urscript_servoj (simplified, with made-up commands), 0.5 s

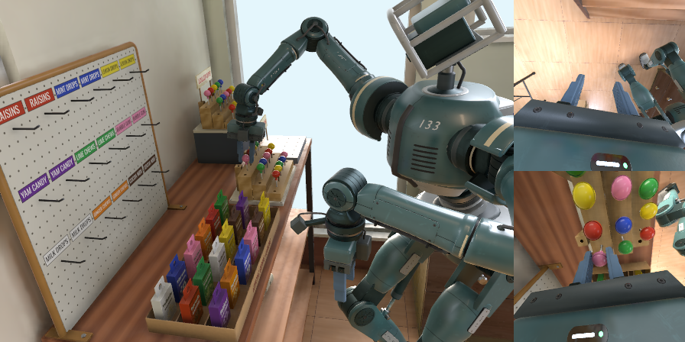R joints -18 132 2 109 -60 58 -35, 412 -406 140, 8 -6 -99, -82 56 -10, 24. L joints 89 51 -80 108 -88 99 11, 436 217 124, 0 0 -100, -72 -69 0, 53. Torso joints 312. Base. Camera 775 756 686, -29 -85 -44, -93 36 -9
right: servoj([-0.3095, 2.3033, 0.0329, 1.9058, -1.0535, 1.0172, -0.6149])
right: rq_move(199)
left: servoj([1.5517, 0.8862, -1.4021, 1.8926, -1.5309, 1.7238, 0.2002])
left: rq_move(133)
set_torso([0.312])
set_base([0.000, 0.000, 0.0000])

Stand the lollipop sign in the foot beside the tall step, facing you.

right: servoj([-0.2803, 2.3057, 0.0319, 1.9075, -1.0461, 1.0346, -0.6187])
right: rq_move(164)
left: servoj([1.5517, 0.8871, -1.4019, 1.8937, -1.5309, 1.7236, 0.2004])
